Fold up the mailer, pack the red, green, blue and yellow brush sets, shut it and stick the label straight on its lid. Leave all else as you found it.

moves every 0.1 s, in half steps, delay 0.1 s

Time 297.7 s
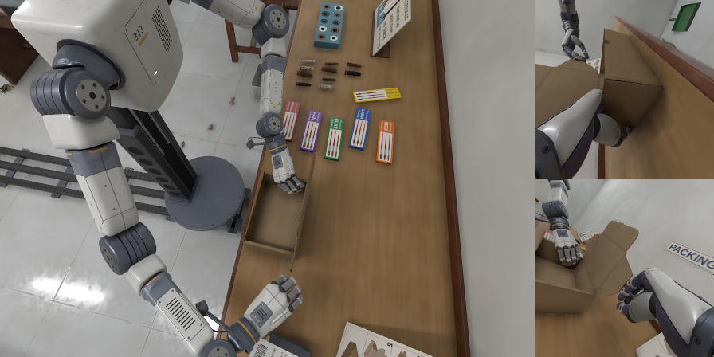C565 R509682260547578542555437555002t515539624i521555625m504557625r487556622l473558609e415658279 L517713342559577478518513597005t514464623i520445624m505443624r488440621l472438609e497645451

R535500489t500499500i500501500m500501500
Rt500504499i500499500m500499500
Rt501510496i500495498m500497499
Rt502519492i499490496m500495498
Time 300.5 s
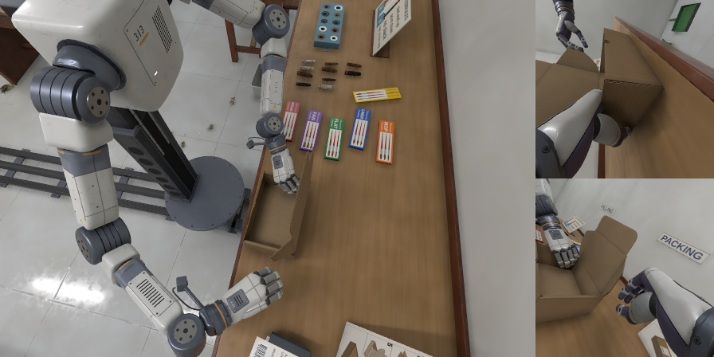C565 R495680265548581532568442545009t515535624i521559626m504559626r487559622l473561609e395664285 L517713342559577478519513597005t514464623i520445624m505443625r488440621l472438609e497645451

R479498501497508506500t500498500i500501500m500501500r500502500l500501500 L505502497499502494500t500501500i500499500m500499500r500499500l500499500
R479498501497508506500t500499500 L504498495t500503500i500497500m500497500r500496500l500497500
R479496501498510508500t500499500i500501500m500501500l500501500 L504490495499502498500t500499500i500499500m500499500r500499500l500499500
R479496501498510508500m500501500 L498470497503502510500t500501500i500498500m500498500r500498500l500497500e529450490
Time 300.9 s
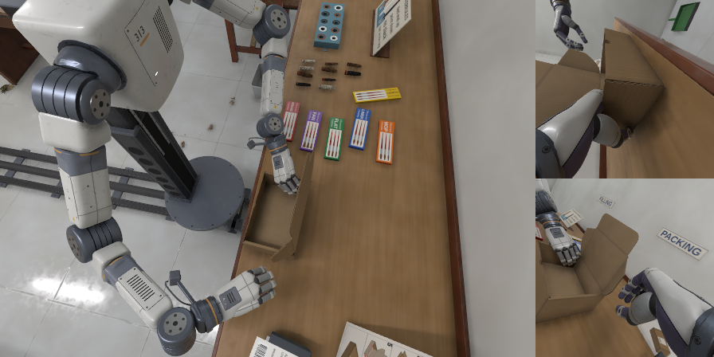C565 R490679265546584528573446542011t515534624i521560626m504560626r487561622l473563609e389664286 L517713341560577477520513597010t514467624i520443624m505441625r488438621l473436610e497645451

R478494502497508506500t500499500i500501500m500501500r500501500l499501500 L495446499509504520500t500505500i500494500m500493500r500495500l500493500e550406482
R476496503497508506500m500501500 L489432502513504530500t500507500i500493501l500494500e557378475
R478496502497508506500t500499500i500501500m500501500l500501500 L486434504514504536500t501506500i500493501m500494500r500496500
R478496502497508506500 L482434506513504539500i500495501
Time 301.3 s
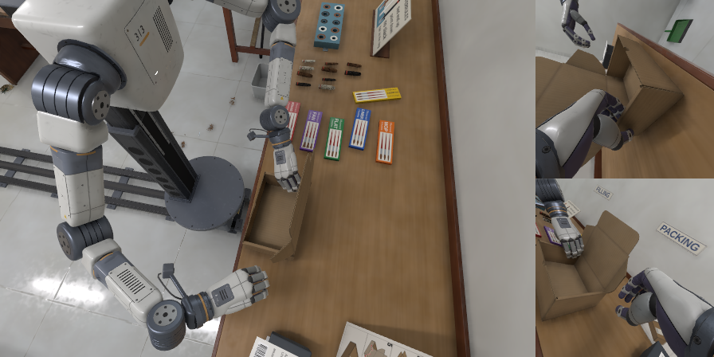C565 R486678265544587523578451539013t515533624i521561626m504561626r487562622l472564609e383663287 L515703341548585481520510597021t514472624i520437624m505434625r488433621l473430610e505631448

R478494502497508506500t500499500i500501500m500501500r500501500l500501500 L479436508512502540500t501504501i501495501m500497501r500497500l500498500
R478496502497510506500 L479444515507490535500
R478496502497508506500t500498500i500501500m500501500r500501500l500501500 L480458521502478531500t500504500i500496500m499496500r500496500l500496500
R479496503495508508500i500501500l500501500 L479474527498468524500i500497500
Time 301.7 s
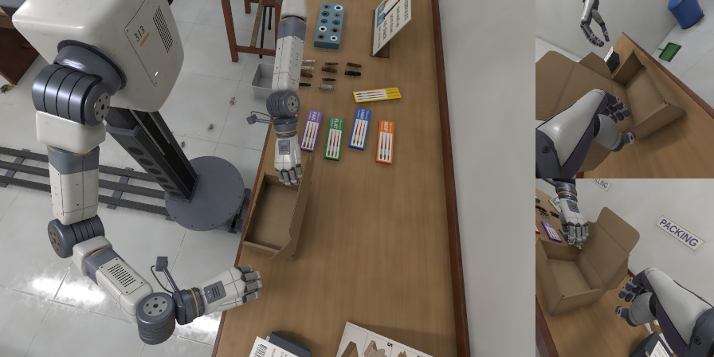C565 R482678265541589519582455535015t515532624i521562626m504562626r487563622l473565609e378662288 L511692344527595487516509598030t515476625i521431625m504431626r488430622l473428610e511607443

R479494503495508508500i500502500m500501500r500501500l500501500 L484480528495462519500t500504500i500496500m500496500r500497500l500496500
R479496503498508508500i500501500m500501500l500501500 L484486528494462517500r500498500
R478494502497508506500t501499500i500501500m500502500r501501500l500501500 L486488527494462517500t500504500i500496500m500496500r500496500l500497500
R478496502497508506500m500501500 L485486525494462517500r500497500e489536541
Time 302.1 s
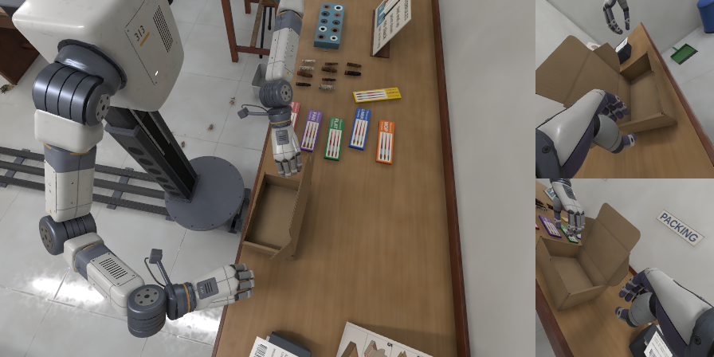C565 R477677266538591515586460531018t514530624i521563626m504563626r487564622l473566609e373660290 L507688349516598489490513599039t515480624i521427625m504426625r488426622l473424610e510612453

R478496502497510506500i500501500m500501500r500501500l500501500 L486486527496462516500t500504500i500496500m500496500r500496500l499496500
R478496502498510508500t500499500 L484486528495462515500
R479496501497508506500 L486488527495464515500
R487496501 L490492518497476511500
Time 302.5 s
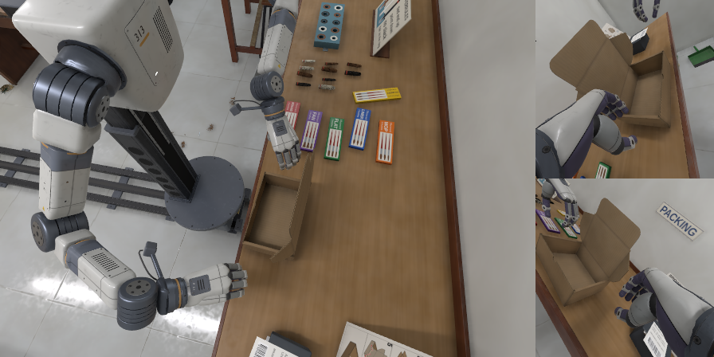C565 R473676266534593510590464527020t515529624i521564626m504564626r487565622l473567609e369659291 L504685354508599489464514592047t515484624i521423625m504422625r488422622l472420610e508619461

R494500501499502503500
hold
L501502497500500500500
hold
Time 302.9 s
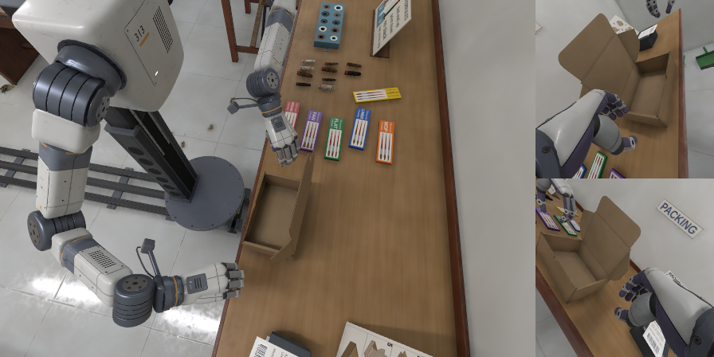C565 R472676266533594509591466525021t515529624i521564626m504564626r487565622l473567609e367659292 L503685356506599488457513589047t515484624i521422625m504422625r488422622l472419610e507622463

hold
hold
L498500501
R500498500 L497500502
R498498501 L498498504
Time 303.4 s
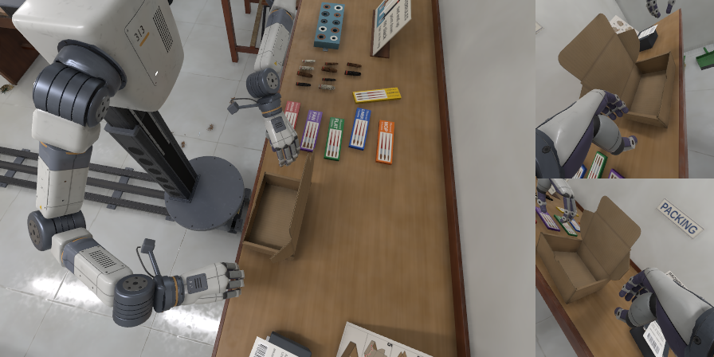C565 R472675266533594509591466526021t515529624i521564626m504564626r487565622l473567609e367659292 L503685356506599488457513589047t515484624i521422625m504422625r488422622l472419610e506622463

hold
hold
hold
B500500499
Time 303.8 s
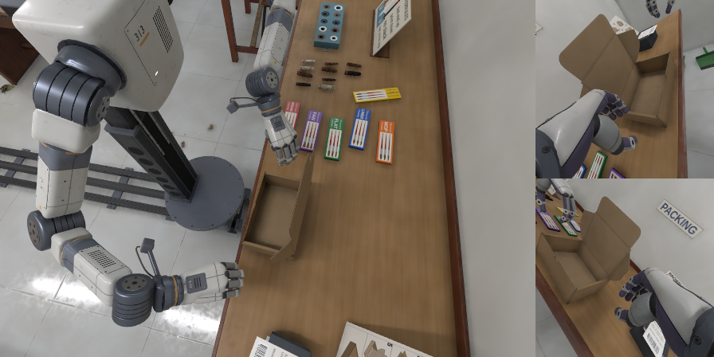C565 R471675266533594509590466526021t515529624i521564626m504564626r487565622l473567609e367659292 L502684356506599488457513589047t515484624i521422625m504422625r488422622l472419610e506622464

B500500491
B500500476
L497500499 B500500460
B501500446
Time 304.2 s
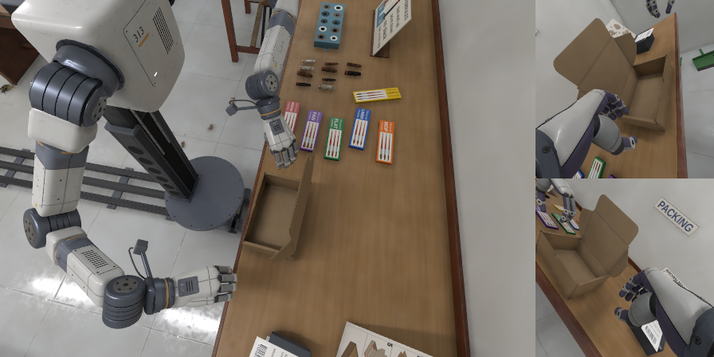C565 R465675263533594508592466521021t515529624i521564626m504564626r487565622l473567609e364659293 L501684352505599488461513591047t514484624i521422625m504422625r488422622l472419610e508622460

B501500436
B501500429
B500500428
B500500430
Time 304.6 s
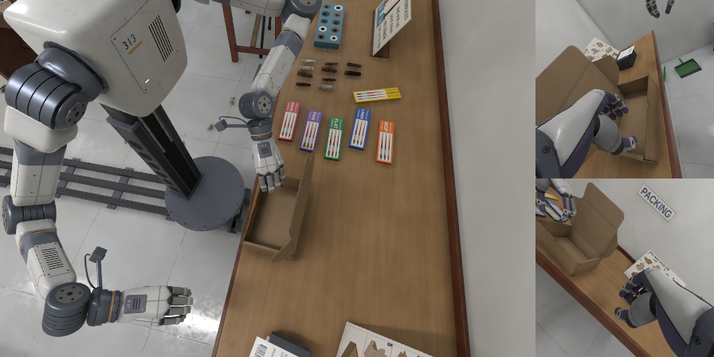C565 R439675252534594501594466504021t515529624i521564626m504564626r487565622l473567609e346659300 L490685333503599487479513597047t514484624i521422625m504422625r488422622l472419610e518622439

B500500436
B501500446
B501500457
B500500472
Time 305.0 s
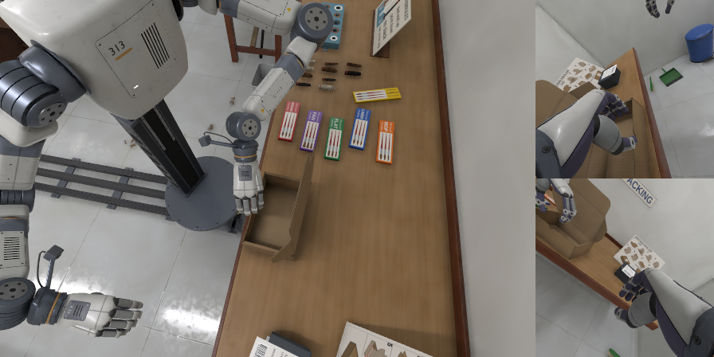C565 R412675247534594495593466487021t515529624i521564626m504564626r487565622l473567609e329659312 L477684317500599487497513599047t515484624i521422625m504422625r488422622l472419610e524622416

hold
hold
hold
hold
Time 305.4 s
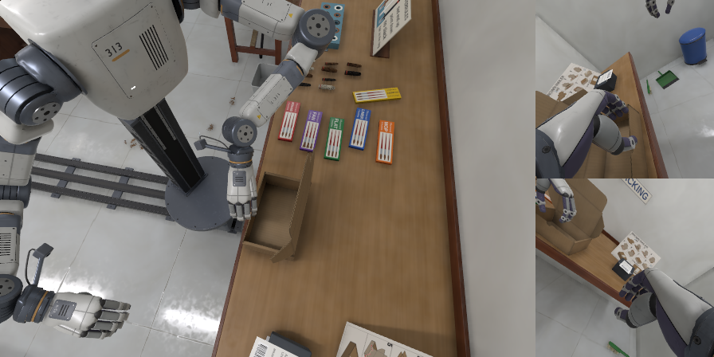C565 R407675247534594494593466484021t515529624i521564626m504564626r487565622l473567609e324659316 L474684315500599487500513599047t515484624i521422625m504422625r488422622l472419610e525622409

hold
hold
L500500500
hold
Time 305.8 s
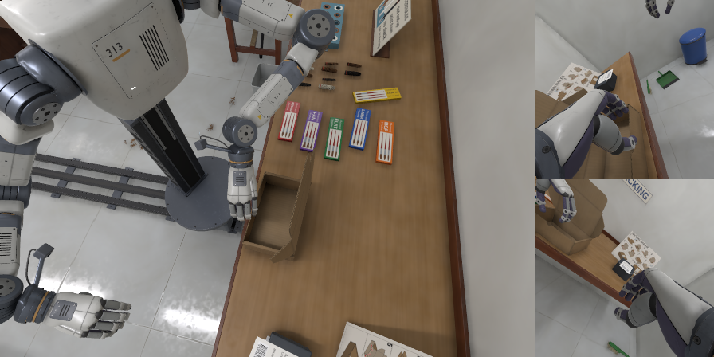C565 R407675247533594494593466484021t515529624i521564626m504564626r487565622l473567609e325659316 L474684315500599487500513599047t515484624i521422625m504422625r488422622l472419610e525622410

hold
L516504534502484501500t500501500i500499500m500499500r500499500l500499500
L530506570502470501500t500503500i500498500m500498500r500497500l500498500
L539508596503460502500i500498500r500498500e508524589
L543506598503458502500t501503500i500497500m500497500r500497500l500498500e505518587
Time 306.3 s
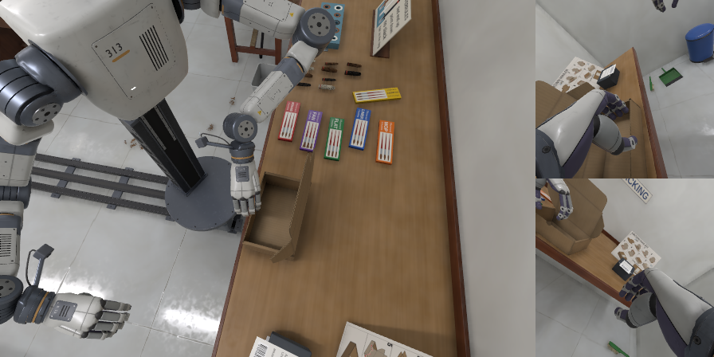C565 R407676246534594494593466484021t515529624i521564626m504564626r487565622l473567609e324659316 L477685320501599488491512599049t514485624i521421625m504421625r488421622l472418610e526624415

L542508595503458502500m500498500e501514585
L541510594503458502500t500502500i500497500m500498500r500498500l500498500e497512584
L539510593503458502500e494508585
L541510594503458502500t500502500i500498500m500498500r500498500l500498500e491504583
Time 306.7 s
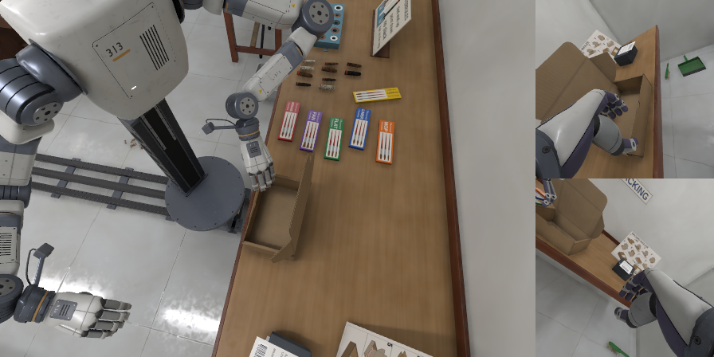C565 R407675247534594494593466484021t515529624i521564626m504564626r487565622l473567609e324659316 L485686339502599490464510593055t515488624i521418625m504418625r488418622l472416610e526628433

L541510597503460502500t500502500m500498500e486500582
L542510595505460503500t500503500i500498500m500497500r500497500l500498500e486494582
L541508594505460503500t500502500e483490583
L540508591503458502500t500503500i500497500m500498500r500497500l500498500e483486580
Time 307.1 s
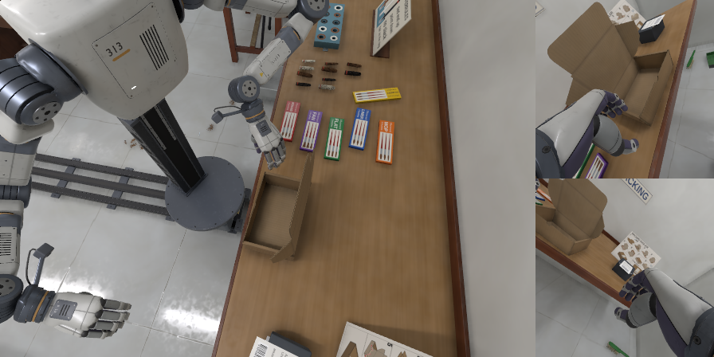C565 R407675247534594494593466484021t515529624i521564626m504564626r487565622l473567609e324659316 L493688358503600492439508579059t515490624i521416625m504416625r488416622l472414610e524628449

L541508594504458501500t500502500i500498500
L542510595503458502500t500502500i500498500m500498500r500498500l500498499
L541510594505460503500m500498500
L543510594505460503500t500502500i500498500m500497500r500498500l500497499
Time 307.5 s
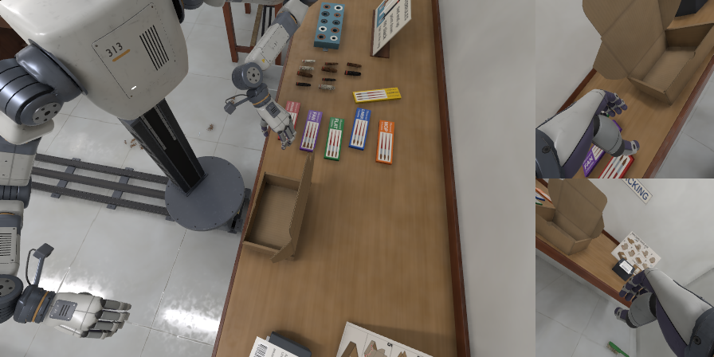C565 R407675247534594494593466484021t515529624i521564626m504564626r487565622l473567609e324659316 L501690376503600495420505560064t515493624i521414625m504414625r487413622l472411609e520624465

L542508595503458502500t500502500l501500500
L541510597503460502500t500503500i500498500m500498500r500498500l501500500
L537520596503464502500t500502500l500499500
L533532591504470501500
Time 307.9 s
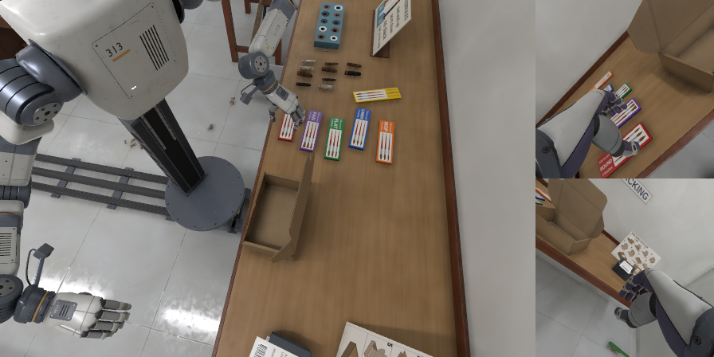C565 R407675247534594494593466484021t515529624i521564626m504564626r487565622l473567609e324659316 L509692395502600498407502536069t515495624i521412625m504411625r487411622l473410609e513618479

L521550584503480499500
L511558570502490501500
L503544545
hold
